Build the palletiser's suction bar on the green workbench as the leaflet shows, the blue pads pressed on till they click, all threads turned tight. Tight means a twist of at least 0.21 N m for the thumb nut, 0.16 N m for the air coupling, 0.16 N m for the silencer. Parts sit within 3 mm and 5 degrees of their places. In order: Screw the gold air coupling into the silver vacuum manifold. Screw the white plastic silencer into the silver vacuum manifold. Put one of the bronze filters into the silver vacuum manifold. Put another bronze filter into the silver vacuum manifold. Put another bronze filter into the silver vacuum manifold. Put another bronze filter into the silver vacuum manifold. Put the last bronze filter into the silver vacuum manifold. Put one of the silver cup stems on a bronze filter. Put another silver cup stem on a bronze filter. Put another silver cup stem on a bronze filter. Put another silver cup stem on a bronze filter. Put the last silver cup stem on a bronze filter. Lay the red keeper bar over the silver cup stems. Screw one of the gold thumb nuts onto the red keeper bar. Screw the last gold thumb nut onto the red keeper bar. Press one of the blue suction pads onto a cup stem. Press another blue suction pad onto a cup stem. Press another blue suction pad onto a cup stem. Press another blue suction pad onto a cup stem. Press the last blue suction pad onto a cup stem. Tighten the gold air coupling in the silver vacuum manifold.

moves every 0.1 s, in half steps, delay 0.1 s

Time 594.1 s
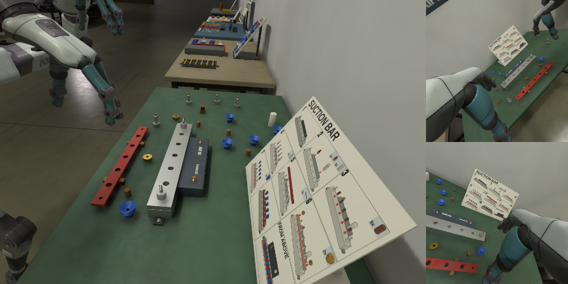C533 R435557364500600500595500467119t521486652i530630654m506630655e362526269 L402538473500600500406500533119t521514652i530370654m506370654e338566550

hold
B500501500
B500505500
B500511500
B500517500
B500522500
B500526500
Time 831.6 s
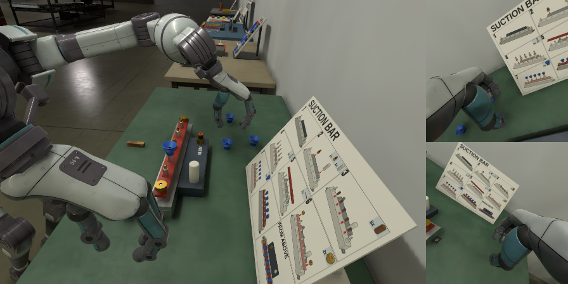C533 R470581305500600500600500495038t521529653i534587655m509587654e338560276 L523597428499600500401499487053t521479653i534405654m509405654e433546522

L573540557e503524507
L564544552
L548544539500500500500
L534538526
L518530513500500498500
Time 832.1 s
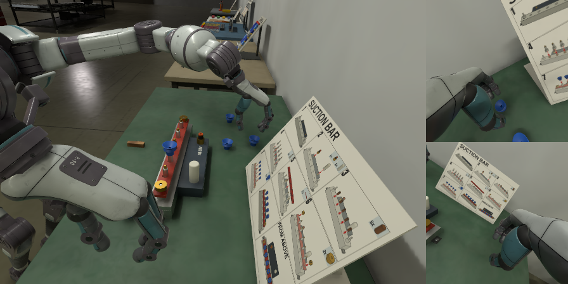C533 R470581305500600500600500495038t521529653i534587655m509587654e338560276 L539608441499600500401499487053t521479653i534405654m509405654e434553522

L507522505
L502510500
L500506500
L500502500
hold
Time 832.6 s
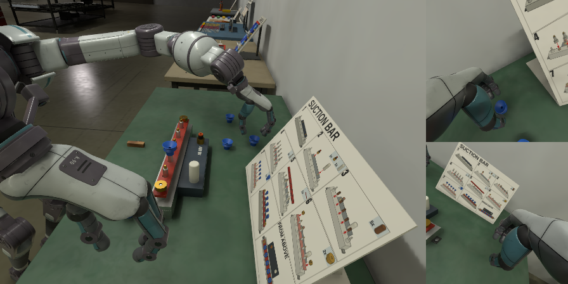C533 R470581305500600500600500495038t521529653i534587655m509587654e338560276 L541612442500600500401500487053t521479653i534405654m509405654e434555522

L500502500t500498500i500501500m500501500
L506518503t500495500i500504500m500505500
L509534506e502512498
L509538506i500504500m500505500e503508496
L506528503t500497500i500504500m500505500
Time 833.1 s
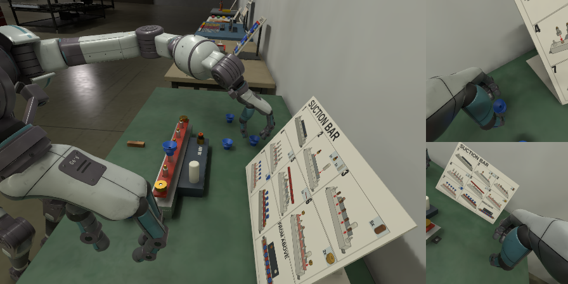C533 R470581305500600500600500495038t521529653i534587655m509587654e338560276 L542618443499600500401499487044t521474653i534409654m509410654e435556522

L502516500t500497500i500504500m500505500
L498512500i500504500m500505500
Lt500497500i500504500m500505500
L500504500t500497500i500504500m500505500
Lt500497500i500504500m500505500
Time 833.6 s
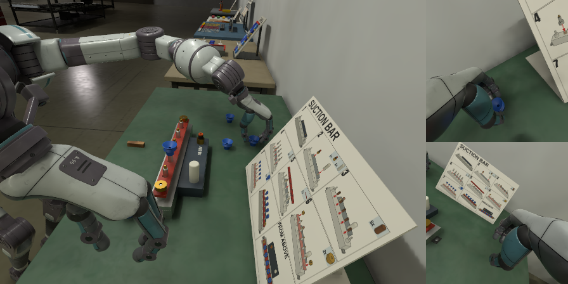C533 R470581305500600500600500495038t521529653i534587655m509587654e338560276 L542620443500600500401500487034t522471653i534415654m509417654e435558522

L500502500t500501500i500504500m500505500
Li500504500m500499500
Li500504500
Li500504500
Lt500494499i499501500m500504499
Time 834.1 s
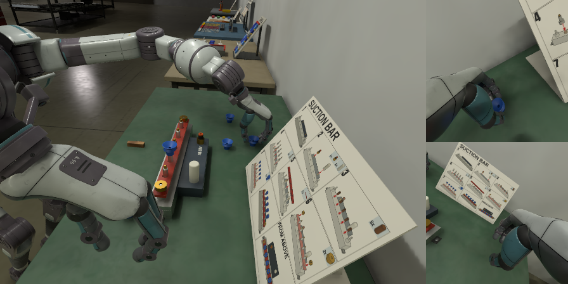C533 R470581305500600500600500495038t521529653i534587655m509587654e338560276 L542621443500600500401500487033t521472653i534420654m509418654e435558522

Lt501489498i499502499m500507498
Lt501491499i499501499m500506499
Lt501491499i499503499
Lt501490499i499505499m500505499
L500498500t501488498i499506499m500506498
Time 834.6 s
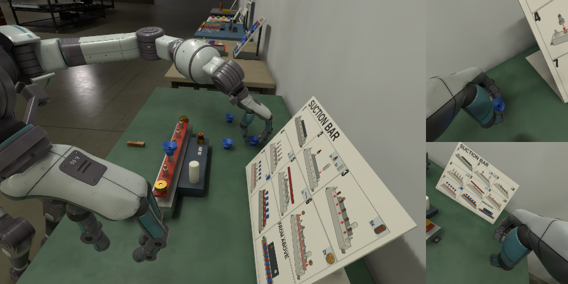C533 R470581305500600500600500495038t521529653i534587655m509587654e338560276 L542621443500600500401500487029t522469653i533419654m509421654e435558522

L494488497
L485476491i500507499m499507498
L469464482t500488497
L452456473
L435450464e492468511
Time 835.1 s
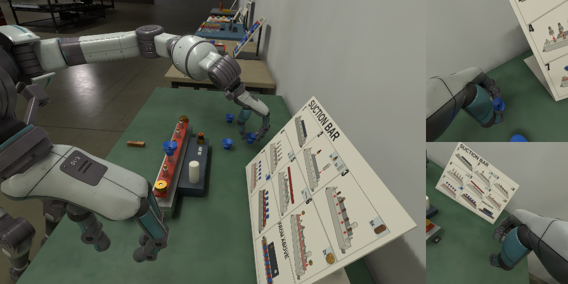C533 R470581305500600500600500495038t521529653i534587655m509587654e338560276 L536614440500600500401500487028t521469653i534420655m508422655e434555524

L422452456t501486497i498507497m500507497e492468511
L415454453t501484496i498508497m500508497e493470505
L413456452t502482496i498509497e493472503
L413458450e494468497
L411460450m500508497
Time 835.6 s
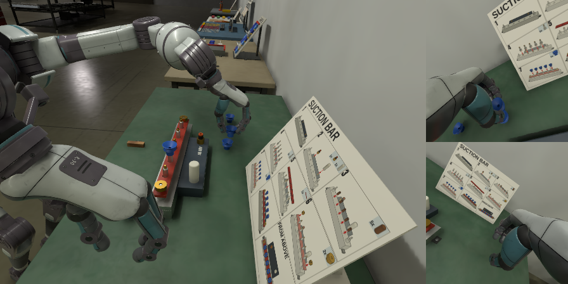C533 R470580305500600500600500495038t521529653i534587655m509587654e338560276 L514602428501600500401501487027t521469653i534420654m509422654e432546526

L411464450
L411466450
L410468448e500470480
L410470448e500468476
L413476450e503476472
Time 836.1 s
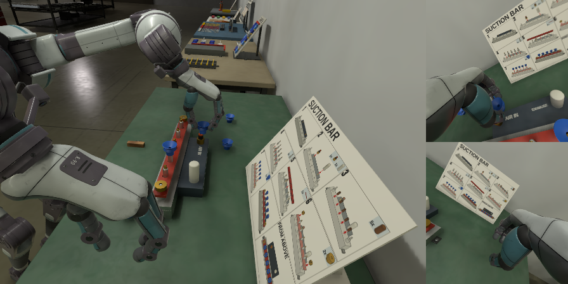C533 R470581305500600500600500495038t521529653i534587655m509587654e338560276 L490593414500600500401500487027t521469653i534420654m509422654e431540522

L420482456e503478472
L434494462
L448500471
L469508482
L484512489t501488498i499506499m500506498
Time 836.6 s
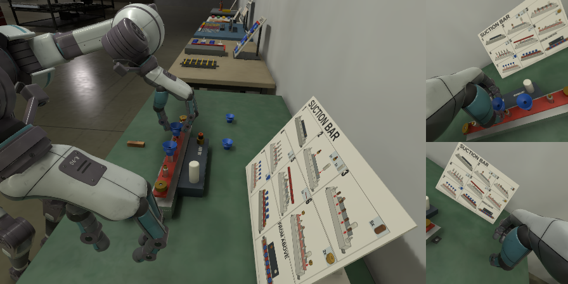C533 R470581304500600500600500495038t521529653i534587655m509587654e338560276 L474591406500600500401500487027t521469653i534420654m509422654e432537517

L495510495
hold
hold
hold
L502502502
L504502503
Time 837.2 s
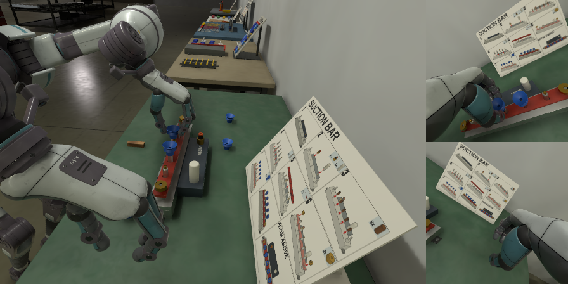C533 R470581305500600500600500495038t521529653i534587655m509587654e338560276 L474592405499600500401499487028t521469653i534420655m509422654e433537516

L504504503
L502504500
L500508500
L500508500
L500510500
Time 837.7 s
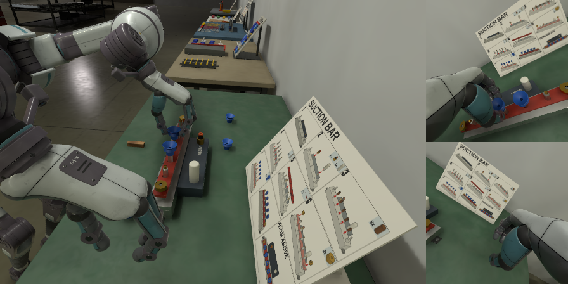C533 R470581305500600500600500495038t521529653i534587655m509587654e338560276 L474594405499600500401499487028t521469653i534420655m509422654e433538516

L500510500
hold
L500502500
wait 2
L500504500t501481495i499510497m499509496
L500506500t502474493i498513496m499512495
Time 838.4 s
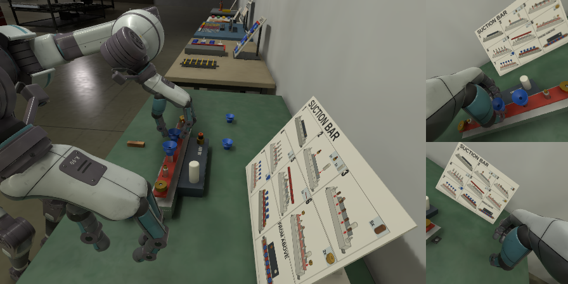C533 R470581305500600500600500495038t521529653i534587655m509587654e338560276 L474595405499600500401499487028t521469653i534420655m509422654e433539516

L500510500t502473492m499513495
L500512500t502472492i498515496m500514495
L500516500t503471491i498515495e500500500
L500522500t503467489i498517494m500516493
L500524500t504464488i497519494m499518493
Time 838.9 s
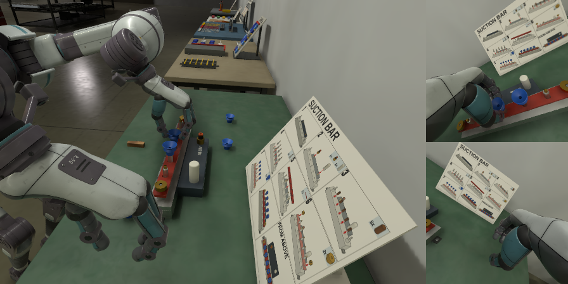C533 R470580305501600500600499495038t521529653i534587655m509587654e338560276 L474596406500600500401500487026t521468653i534421654m509423654e433539517

L502526500t504462486m499519492
hold
hold
L502518498t502480495i498510497m499510496
L502510498t500501500i500501500m500501500
L502504500i500499500m499500500
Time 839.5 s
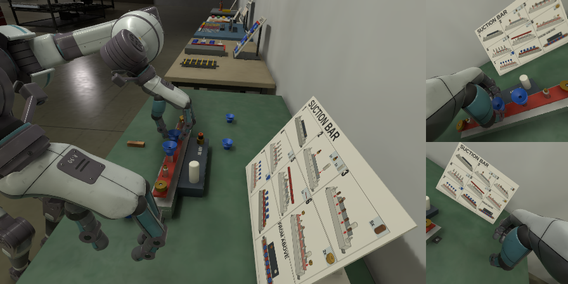C533 R470580305501600500600499495038t521529653i534587655m509587654e338560276 L474596405500600500401500487026t521468653i535421654m509423654e433539516

L500500500m500499500
L498498500t500499500i500499500m500499500
L498496500t500500499i500499500m500499500
L500496500t500504500i500495500m500495500
L500496498t500507500i499490500m500487500
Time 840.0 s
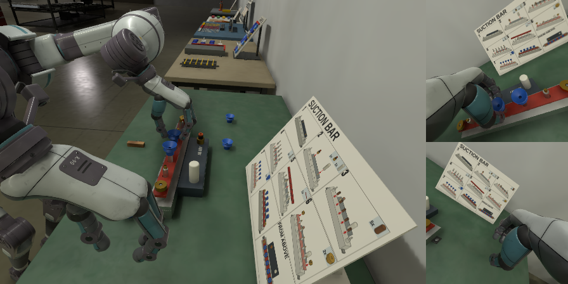C533 R470581305500600500600500495038t521529653i534587655m509587654e338560276 L474596406499600500401499487031t521471653i535418655m509420654e433539516

Lt500510500i499488499m500484499
L500498500t500505500i499492500m500490500
Lt500501500m500497500
hold
L500498500t501500500i500499500m500499500
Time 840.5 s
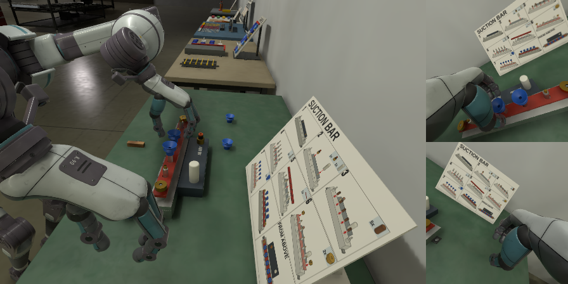C533 R470581305500600500600500495038t521529653i534587655m509587654e338560276 L474595405499600500401499487051t521478653i534406655m509406654e433539516

L502488500500506500500t500501500
L507474505500512500500
L521464518500518500500e486488532
L539464531500524500500
L563480546500526500500
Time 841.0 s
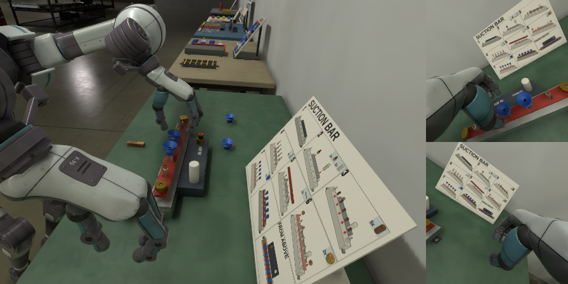C533 R470581304500600500600500495038t521529653i534587655m509587654e338560275 L479589409500600500400500500053t521479653i534405655m509405654e431537522

L581504557500526500500
L587528562498526500500e486536558
L585542562498526500500e487538552
L579548559498526500500e487542549
L575554556498526500500e491542537
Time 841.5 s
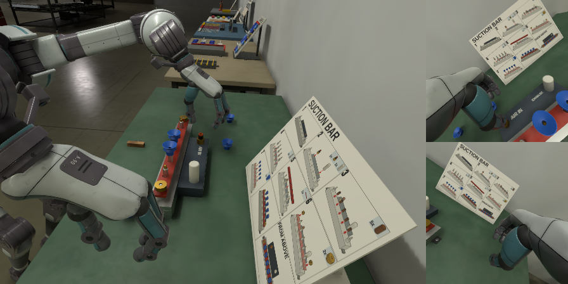C533 R470581305500600500600500495038t521529653i534587655m509587654e338560275 L500595424499600500403499524053t521479653i534405655m509405654e428546535

L570558551500526500500
L563556546500526498500
L547552535498528498500
L534546526498526500500
L520534516498522500500
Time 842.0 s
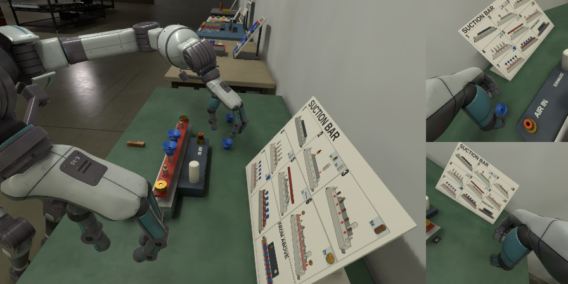C533 R470581305500600500600500495038t521529653i534587655m509587654e338561275 L514609434499600501412499547053t521479653i534405655m509405654e427556541

L509522506498516500500
L504512501500510500500
hold
L500500500
hold
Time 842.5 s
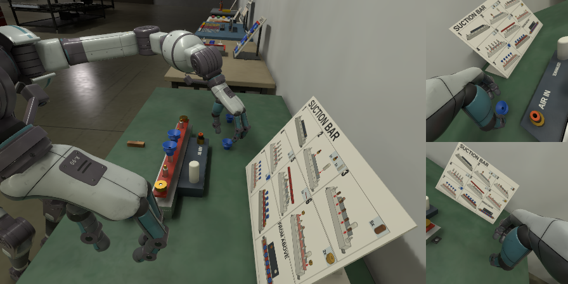C533 R470581305500600500600500495038t521529653i534587655m509587654e338561275 L516612435499600500416499555053t521479653i534405655m509405654e427558541

hold
hold
L502518500t500496500i499504500m500503500e500502500
L504536499t500495500i499505500m500504500e503506496
L504538499i500505500m500504500
L502530500t500496500i500505500m500504500
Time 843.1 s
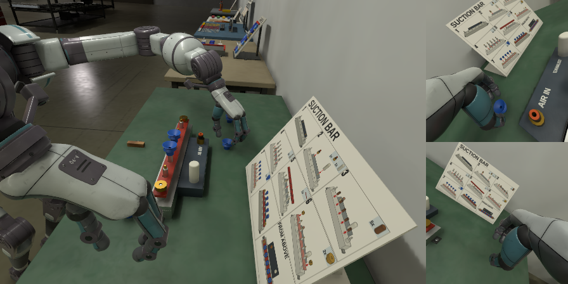C533 R470581305500600500600500495038t521529653i534587655m509587654e338560276 L516617435499600501416499554045t521475653i533410655m509408654e427560541

L502518500t500497500i500505500m500504500
L500510500t500497500i500505500m500504500
Lt500497500i500505500m500504500
L500502500t500497500i500505500m500504500
L500502500t500496500i500505500m500504500
